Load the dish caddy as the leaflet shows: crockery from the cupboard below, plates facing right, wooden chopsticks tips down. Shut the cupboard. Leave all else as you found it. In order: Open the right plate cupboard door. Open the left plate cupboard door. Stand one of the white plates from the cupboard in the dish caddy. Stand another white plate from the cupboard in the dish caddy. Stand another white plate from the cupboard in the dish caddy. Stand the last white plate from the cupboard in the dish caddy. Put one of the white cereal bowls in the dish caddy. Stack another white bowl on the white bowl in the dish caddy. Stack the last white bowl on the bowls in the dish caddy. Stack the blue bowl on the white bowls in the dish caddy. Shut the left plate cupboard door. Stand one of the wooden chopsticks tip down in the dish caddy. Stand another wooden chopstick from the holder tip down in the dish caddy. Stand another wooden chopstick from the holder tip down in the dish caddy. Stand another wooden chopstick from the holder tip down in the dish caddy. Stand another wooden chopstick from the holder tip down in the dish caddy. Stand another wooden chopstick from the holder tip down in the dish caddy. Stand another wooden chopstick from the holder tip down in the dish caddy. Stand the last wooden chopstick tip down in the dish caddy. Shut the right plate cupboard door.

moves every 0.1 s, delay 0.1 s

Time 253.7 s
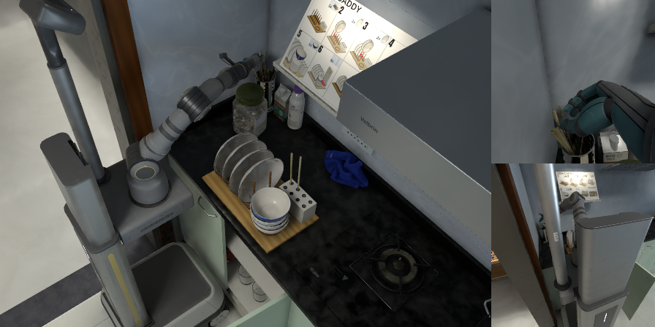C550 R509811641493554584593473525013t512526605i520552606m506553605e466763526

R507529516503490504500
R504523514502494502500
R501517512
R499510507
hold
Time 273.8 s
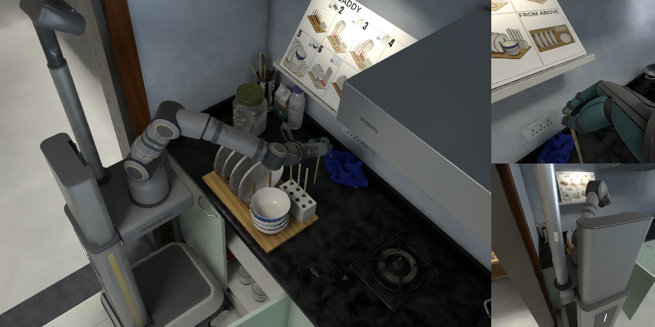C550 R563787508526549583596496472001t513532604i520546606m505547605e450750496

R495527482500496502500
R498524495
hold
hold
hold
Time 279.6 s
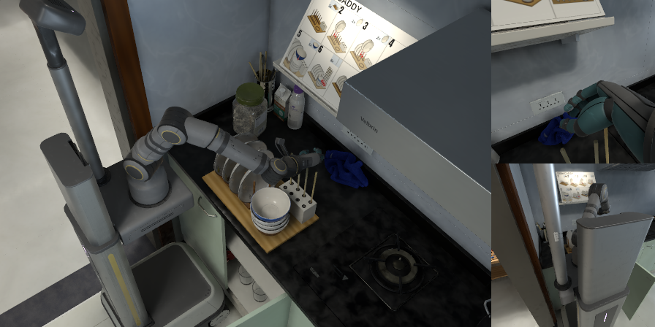C550 R556805518512554583599494490013t512527605i520552606m505552605e455753494

R484501568501485499500
R483502568501485499500
R483503568501485500500
R483503567501485499500
R483503567501485499500
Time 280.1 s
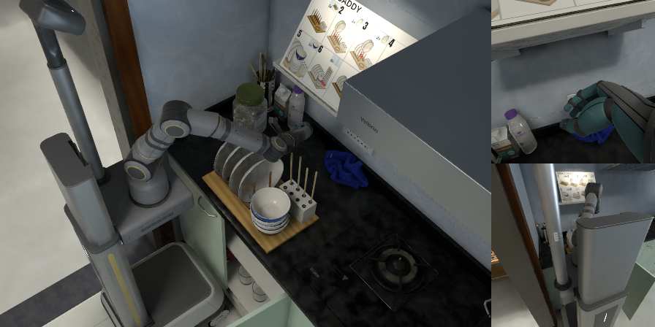C550 R549806547494553585599493511013t512527605i520552606m505552605e455752499

R482502568501486498500
R481502568501486498500
R480503568501486498500
R480503567501486497500
R480503566501486497500
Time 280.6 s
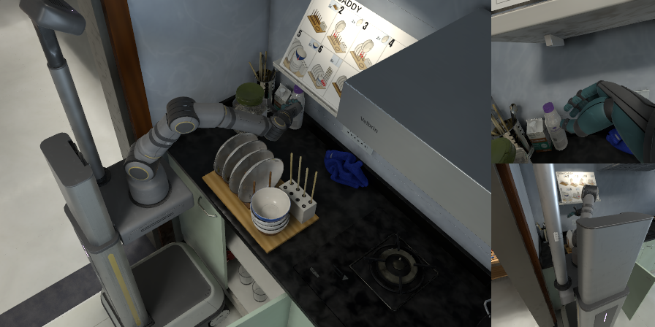C550 R540807575478552582594490532013t512527605i520552606m505552605e459754505

R479503566502486496500
R478504566502486496500
R477503566502486496500
R476503566502487496500
R475503565503488496500
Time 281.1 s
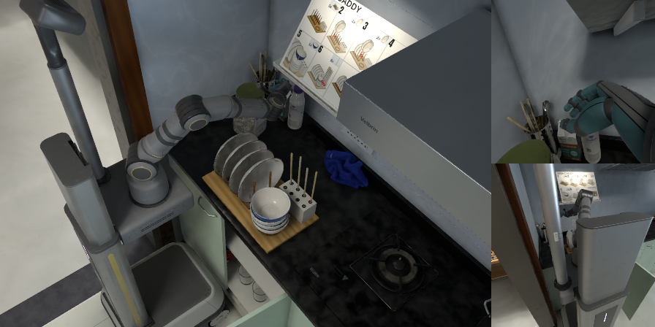C550 R530808603464552577585484550013t512527605i520552606m505552605e465759513

R474503565503488496500
R473503564502489495500
R472503564500489494500
R470504563498491492500
R471505559497492490500
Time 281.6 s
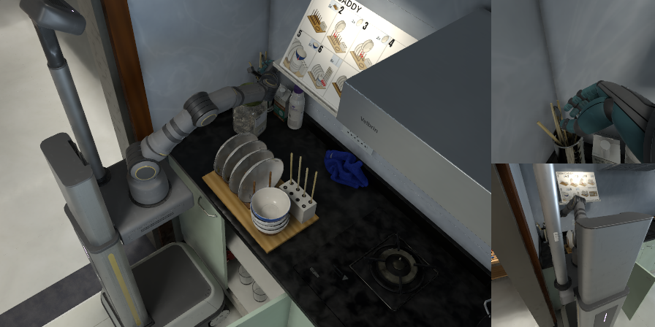C550 R520810627455553572575478563013t512527605i520552606m505552605e470767525

R478503542497495492500
hold
R497500506
hold
hold
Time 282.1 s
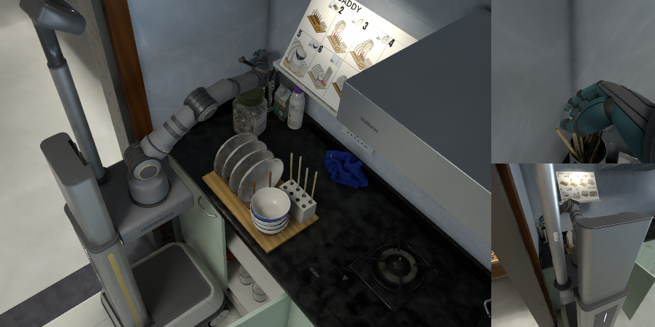C550 R512811643455560567568474569013t512527605i520552606m505552605e468772535

R498511504499500500500
R496523509498500500500
R495530513
R495529514
R496523511
